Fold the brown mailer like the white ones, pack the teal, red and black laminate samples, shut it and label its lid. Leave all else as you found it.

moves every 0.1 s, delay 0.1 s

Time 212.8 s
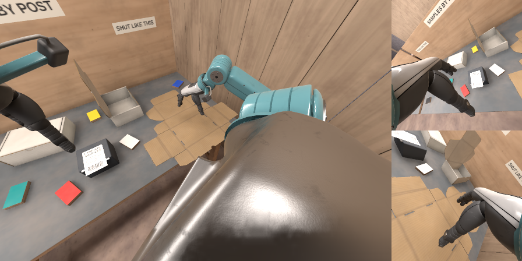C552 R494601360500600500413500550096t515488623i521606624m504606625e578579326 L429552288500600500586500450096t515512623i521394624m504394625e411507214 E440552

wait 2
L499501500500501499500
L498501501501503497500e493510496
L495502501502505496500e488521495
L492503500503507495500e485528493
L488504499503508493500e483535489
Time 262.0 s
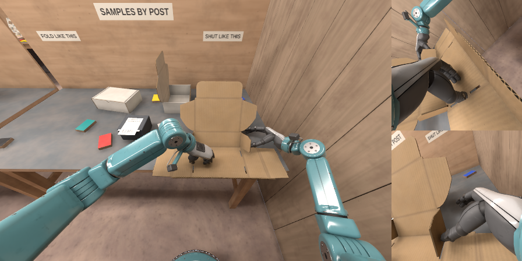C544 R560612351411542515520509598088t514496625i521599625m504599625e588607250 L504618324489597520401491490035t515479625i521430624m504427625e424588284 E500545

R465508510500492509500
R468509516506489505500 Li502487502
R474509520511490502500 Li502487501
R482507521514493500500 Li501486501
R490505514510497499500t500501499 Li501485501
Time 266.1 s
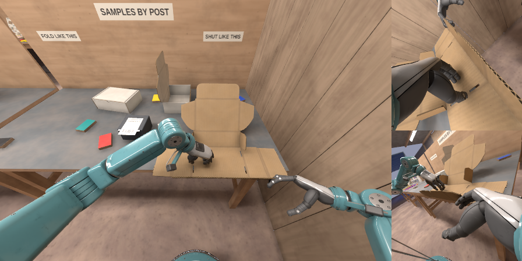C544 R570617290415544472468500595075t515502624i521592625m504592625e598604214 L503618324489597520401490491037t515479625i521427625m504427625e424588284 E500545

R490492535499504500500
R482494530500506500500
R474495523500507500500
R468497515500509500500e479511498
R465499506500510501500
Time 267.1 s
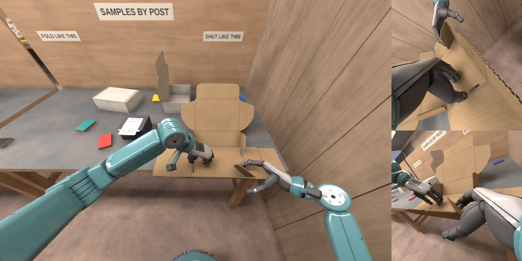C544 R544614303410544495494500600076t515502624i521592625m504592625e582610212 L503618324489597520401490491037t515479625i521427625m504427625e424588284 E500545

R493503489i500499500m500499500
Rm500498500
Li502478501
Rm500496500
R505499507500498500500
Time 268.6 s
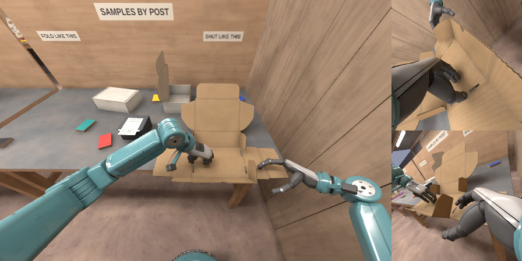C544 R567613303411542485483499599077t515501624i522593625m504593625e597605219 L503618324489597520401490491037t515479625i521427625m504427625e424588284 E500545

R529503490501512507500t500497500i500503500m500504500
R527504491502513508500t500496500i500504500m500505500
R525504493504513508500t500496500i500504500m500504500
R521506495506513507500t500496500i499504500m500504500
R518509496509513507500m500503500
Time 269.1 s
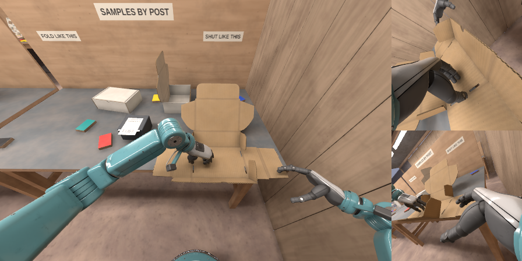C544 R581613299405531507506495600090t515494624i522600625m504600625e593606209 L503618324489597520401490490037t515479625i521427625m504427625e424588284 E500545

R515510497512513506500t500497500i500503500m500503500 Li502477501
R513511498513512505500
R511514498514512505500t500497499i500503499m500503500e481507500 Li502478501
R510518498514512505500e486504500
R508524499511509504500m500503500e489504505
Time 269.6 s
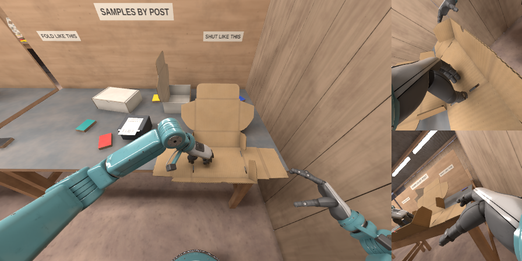C544 R590618297407516535530475592096t515490624i521604625m504603625e581610207 L503618324489597520401490491037t515479625i521427625m504427625e424588284 E500545

R504530500506505502500
R498531501502500500500
R491526502500495500500
R486514503499491500500
R483498503499486500500
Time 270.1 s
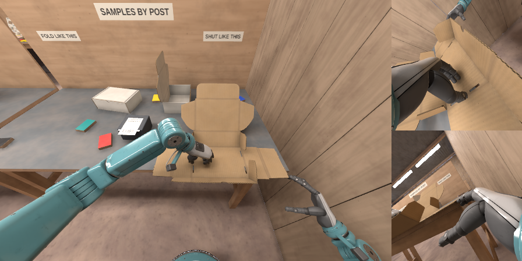C544 R590631297409508541537467587096t515488623i521605624m504606625e578612212 L503618324489597520401490491037t515479625i521427625m504427625e424588284 E500545

R486479503499486500500 Li501479501
R492460503499490500500
R491452503502496497500
R484454505505502493500e496496480 Li502478501
R476463507508506491500i501501500e495494475
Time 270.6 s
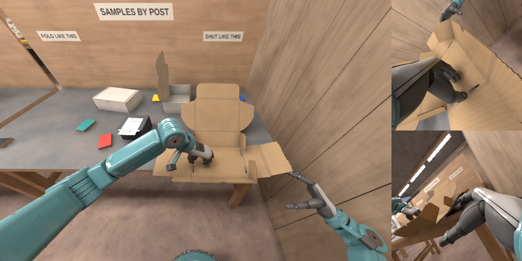C544 R582618298403510524520466592096t515488623i520605624m504606625e581610211 L503618324489597520401490491037t515479625i521427625m504427625e424588284 E500545

R469472507511507490500e493494476
R464480507512507491500i502501500e492495479
R460486506511505493500e495494482
R459492505508503495500e495495486
R460497503e489498490
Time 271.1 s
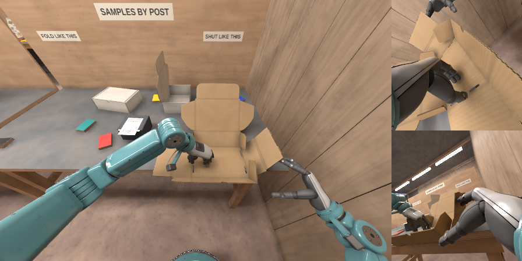C544 R566603301409520537522447582096t515488623i522607624m504606625e579607199 L503618324489597520401490491037t515479625i521427626m504427625e424588284 E500545

R479500501i500499500e492501496
R510503501e504500502
R532507501499499501500i499498501e514499506 Li502478500
R537510500498499502500e517498507
R535514498495498503500
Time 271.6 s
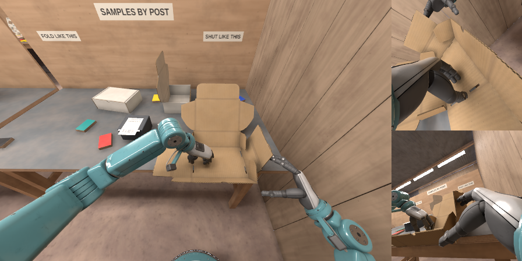C544 R562603301410520539522444580096t515488623i522606624m504606625e579607198 L503618324489597520401490491037t515479625i521427626m504427625e424588284 E500545

R533517498491496506500
R525514499491496506500
R512507500 Li502477499
hold
hold
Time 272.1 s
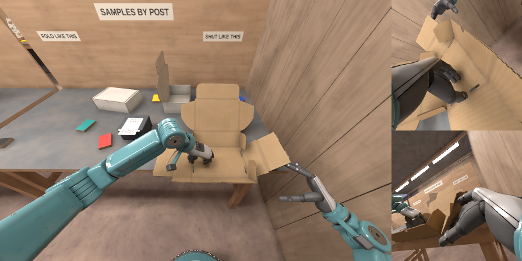C544 R575609300407517532522455586096t515488623i521605624m504606625e587605201 L503618324489597520401490491037t515479625i521427625m504427625e424588284 E500545

hold
Li502478501
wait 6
Li502478501
hold
Li502479502
hold
Li502479501
hold
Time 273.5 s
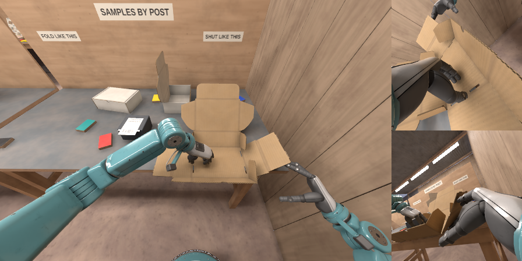C544 R575609300407518533522455586096t515488623i521605624m504606625e587605200 L503618324489597520401491491037t515479625i521428626m504427625e424588284 E500545

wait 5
Li503478499
hold
hold
Li502478500
hold
hold
hold
Li502479501
hold
hold
hold
hold
Li501479502
hold
Li501480502
hold
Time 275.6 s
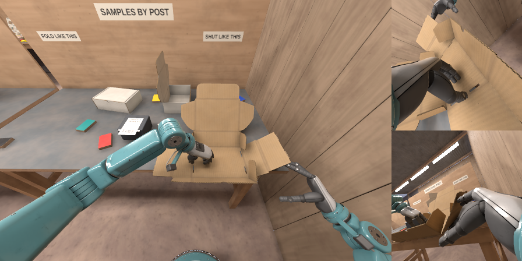C544 R575609300407518533522455586096t515488623i521605624m504606625e587605200 L503618324489597520401490491037t515479625i521427626m504427625e424588284 E500545

hold
hold
Li502478500
hold
hold
hold
Li502478500
hold
Li503478499
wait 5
Li502479501
hold
hold
Li502479502
hold
Li501479502
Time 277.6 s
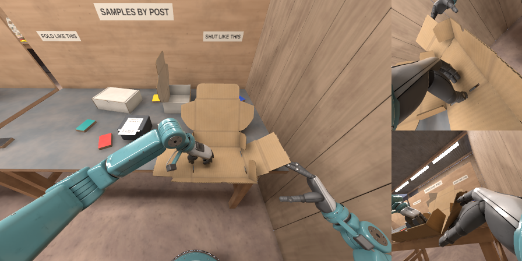C544 R575609300407518533522455586096t515488623i521605624m504606625e587605200 L503618324489597520401490490037t515479625i521427625m504427625e424588284 E500545

hold
hold
hold
Li502478500
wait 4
Li502477499
hold
hold
hold
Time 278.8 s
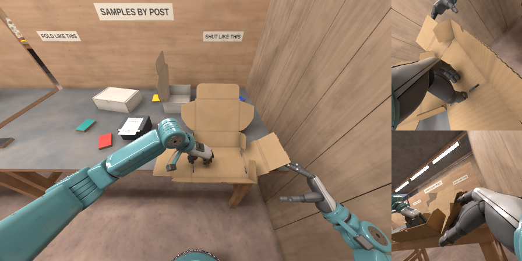C544 R575609300407518533522455586096t515488623i521605624m504606625e587605200 L503618324489597520401490490037t515479625i521427625m504427625e424588284 E500545

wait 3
Li502478501
hold
hold
Li503478501
hold
hold
Li502479501
hold
L496507500497503500500i501491502
L488497500494507495500
L485487504491509492500t500498500i500499500
L487477511491508494500t500493499i499510498m500502500
L490477517491506497500t501485497i499517497m500504499
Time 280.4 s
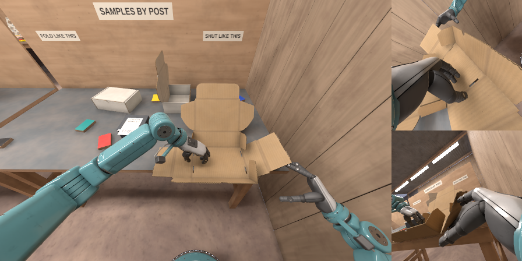C544 R575609300407518533522455586096t515488623i521605624m504606625e587605200 L499614324498599511400498501039t515478625i522421626m504427625e420586283 E500545

L493483522491504499500t500498500i500504499m500502500
L494489526489502499500t500499500i500504500m500504500
R500501500 L497493528487502499500i500502501m500504501
L499496528486501499500t500499501i500503501
L501497527487501498500t500498500i500504500m500505500
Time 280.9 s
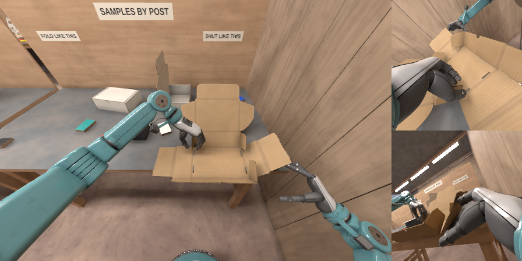C544 R575610300407518533522455586096t515488623i521605624m504606625e587605200 L496607337501600491400502507024t515472624i521433625m504433625e426577292 E500545

L501498520491500499500t500497501i500506500m500505500
L500500510495500500500t500496500i500506500m500505500
L500501503499499501500i500505500m500505500
Lt500495500i500505500m500505500
L500501500500499501500t499495500i500506500m500505500
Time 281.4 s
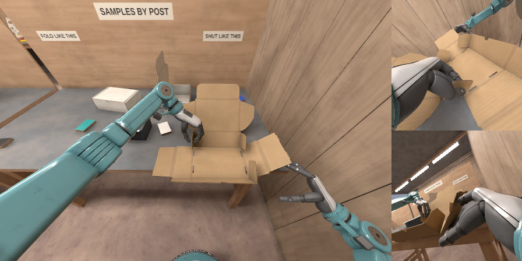C544 R575610300407517533522455586096t515488623i521605624m504606625e587605200 L496606343502598479400504507013t516468624i521440626m505440625e437568297 E500545

L501501500500498501500i500506500m500505500
L502501499500498502500t500495500i500506500m500505500
L502501499501497503500t500495500i500506500m500505500
L502500499501496503500t500495500m500505500
L502501499501496503500t501493498i499506498m500502499
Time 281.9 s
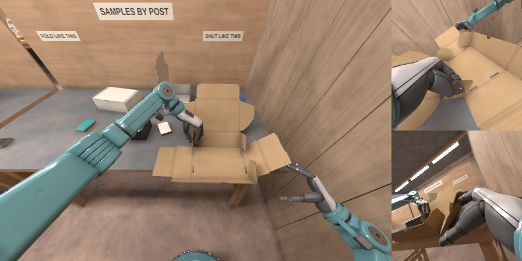C544 R575610300407517533522455586096t515488623i521605624m504606625e587605200 L497606343500598480400501503001t515462625i521447626m505446626e437569297 E500545

L503502497504494504500t502480491i499513493m500506496
L505503494510491506500t504468484i498520489m500509494
L506503491513490507500t505466482i498522488m500510494
L506504490515490506500m501511494
L507504491515489506500
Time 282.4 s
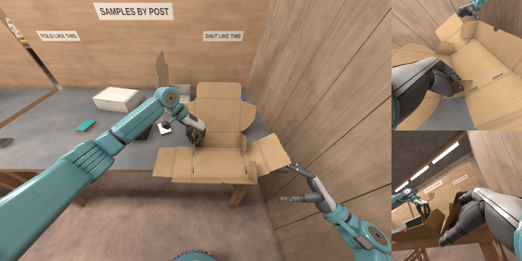C544 R575610300407517533522455586096t515488623i521605624m504606625e587605200 L499607341492600494401491488000t515460624i521449625m503448625e431573295 E500545

L507505492514488505500t505468483
L507505493513488505500
L507506495512487505500
L508506496512486504500
L507506496512485504500
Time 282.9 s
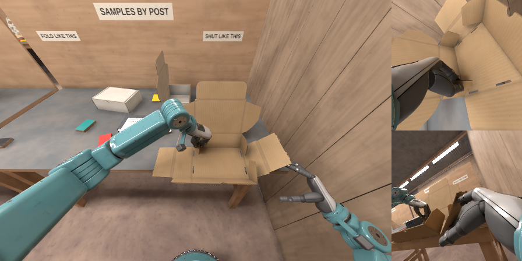C544 R575610300407517533522455586096t515488623i521605624m504606625e587605200 L503609338481597516408489463000t515460624i521448625m506448625e427578291 E500545

L506506497512485503500
L507507498512486502500
L505505498509489502500
L502503499505495501500
L501502500501499500500
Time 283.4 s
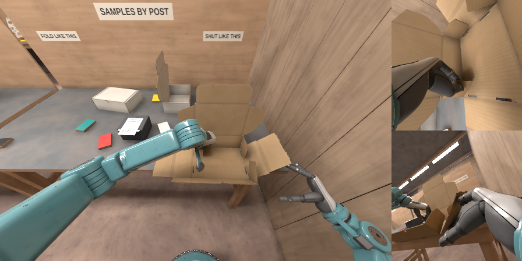C544 R575610300407517533522455586096t515488623i521605624m504606625e587605200 L505611337472591529420494440000t515460624i521448625m506448625e432582289 E500545

hold
hold
hold
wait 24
R487490499502501499500
R474481499505502497500
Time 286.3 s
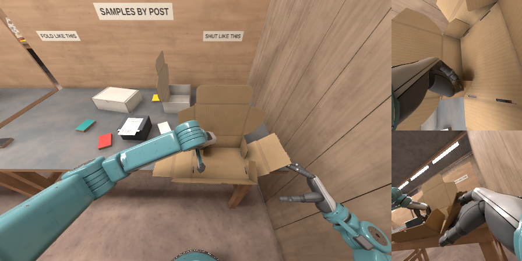C544 R575609300407518533522454586096t515488623i521605624m504606625e587605200 L505612337472591530420495440000t515460624i521448625m506448625e432583289 E500545

R469484501508504494500i500501500
R471491504511507493500e479504492
R472496505511509494500e482501490
R473498505508509497500e484499490 L499502500500500500500
R481499505504506499500e493499495 L499506500502500500500
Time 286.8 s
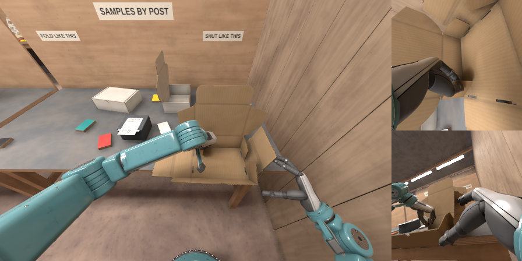C544 R559603301414520546526439575096t515488623i521605624m504606625e577606195 L506611337472591530420495440000t515460624i521448625m506448625e432583289 E500545

R491499505e503500500 L499511499504500500500
R496499506e508500503 L499514499504500501500
R497499506e508499504 L499514499504500501500
R498499505e506500503 L498514499
R499500503e503500502
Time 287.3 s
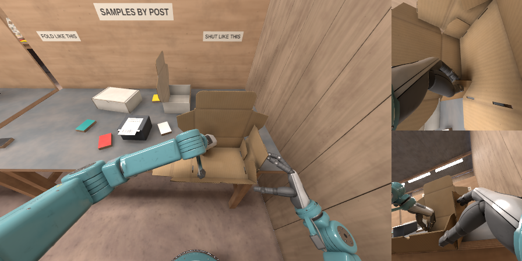C544 R555603304416519550529437572096t515488623i521605625m504606625e577606195 L506614337472589537420500440000t515460624i520448625m506449624e431585288 E500545

Ri501502499
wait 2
Ri501503499
R499501502i500504499
hold
R499500501i500503499
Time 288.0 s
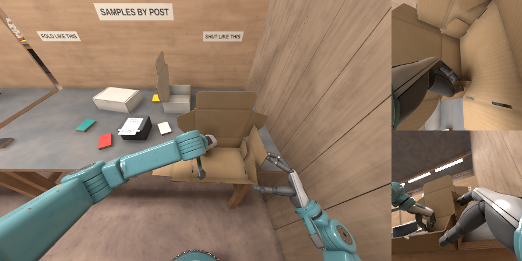C544 R555603305416519550529437572096t515488623i521605624m504606625e578606195 L506614336472589537420500440000t514460624i520448625m506449624e431585288 E500545

hold
hold
Ri501499500
R499501506498499501500
R497501513494497503500i501498501
R496502517492495505500
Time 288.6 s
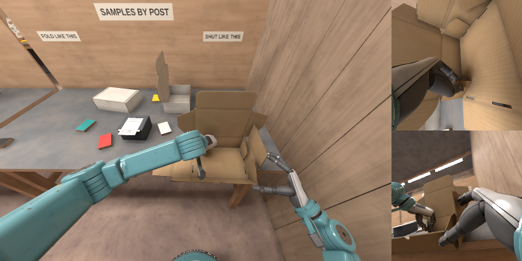C544 R555602305415519549529438573096t515488623i522608623m504606625e579606196 L506613337472589537420500440000t514460624i520448625m506449624e431585288 E500545

R497502518493495507500i500498501
R498502517494495508500
R498501517494494509500i499498501
R497501517495494510500
R498502517495494510500t501500500
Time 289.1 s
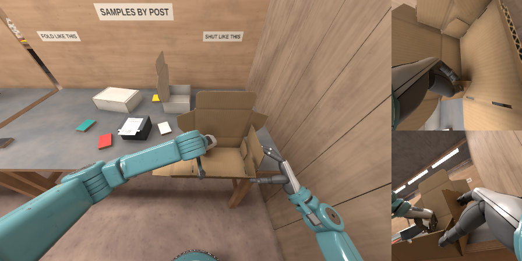C544 R553603313409513539528452583096t515487623i522607624m504606625e586607205 L506613337472589537420500440000t514460624i520448625m506449624e431585288 E500545

R498502514496496508500t501501500i499499500
R499501508498498504500
hold
Rt500503501i500503499
Rt500503501
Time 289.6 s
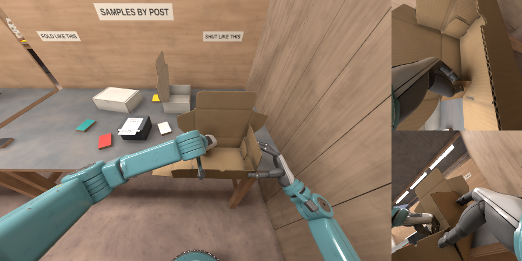C544 R553603318405504532528459587096t515486622i521602625m504606625e587608212 L506613337472589537420500440000t514460624i520448625m506449624e431585288 E500545

Rt500504501i500504498
Ri500504499
R499501501i500504499
Rt500504501
hold
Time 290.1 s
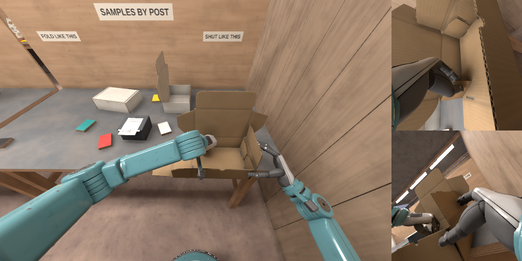C544 R552603318405504532528459587096t515488623i521607624m504607625e587608211 L506613336472589537420500440000t514460624i520448625m506449624e431585288 E500545

Rt501504500i500499500
Re494503501
Re485506501
Re480507502
Ri500502499
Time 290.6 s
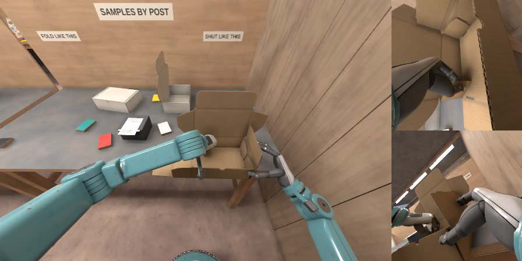C544 R552602318406504533528459587096t516491622i521604625m504607625e584610211 L506613336472589537420500440000t514460624i520448625m506449624e431585288 E500545

Ri500503499
hold
hold
Ri501502499
hold
R499501502500498497500t499502501
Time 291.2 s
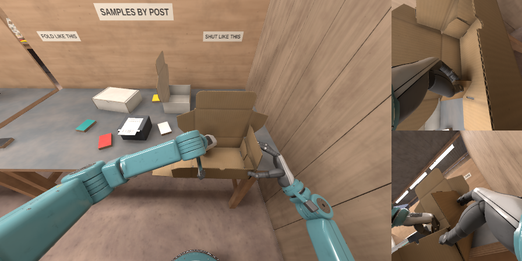C544 R552603318406504533528459587096t516491622i521605624m504607625e581611212 L506614336472589537420500440000t514460624i520448625m506449624e431585288 E500545

R495499504499493492500
R492498505497491487500i500503499
R492498504496492484500m500499500 L498513500
R492499504494495483500i500504498e535485508
R491500504493497482500i500501500
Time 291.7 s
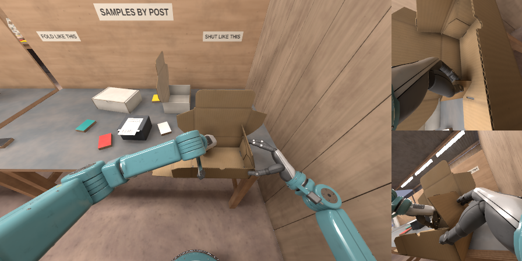C544 R551602319406524523512459590096t516492623i521607624m504608624e592607215 L506614337472588537420500440000t514460624i520448625m506449624e431585288 E500545

R490502503492498482500t499500500m500496502
R490504503491498482500t500500499i499500500
R490505503490499482500t500501500i500499500m499495502
R492505503490500482500t500497500i500499500m498495502e523480519
R493506502491499483500t500496500m498494502
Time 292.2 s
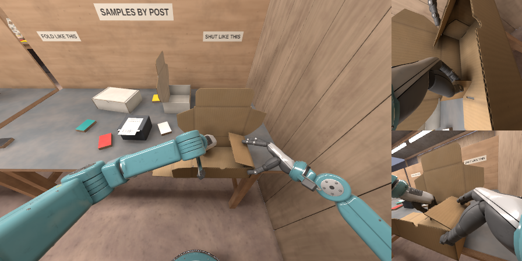C544 R548603320419555518500469595096t515492623i521605624m506609624e613594221 L506613337472588537420500440000t514460624i520448625m506449624e431585288 E500545

R493506503491498483500i500501500m497494502
R492509503489495483500m496493502
R492510504488492485500m496492502
R492511503487490488500m496491502
R493510501486489489500m496492502
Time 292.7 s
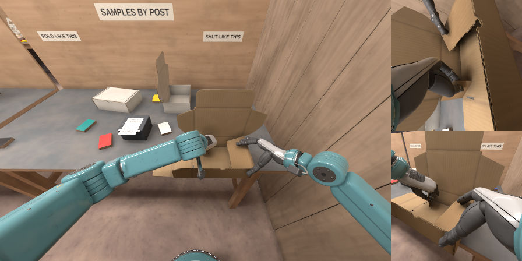C544 R545605320437578504486484598096t515487622i521606624m506607625e616591233 L506614337472588537420500440000t514460624i520449625m506449624e431585288 E500545

R496509497489489489500
R501506493495488487500m497495501
R504504492500487487500m498497501
R505502496503486489500t500501500m498497500
R506502500505486489500t500502500
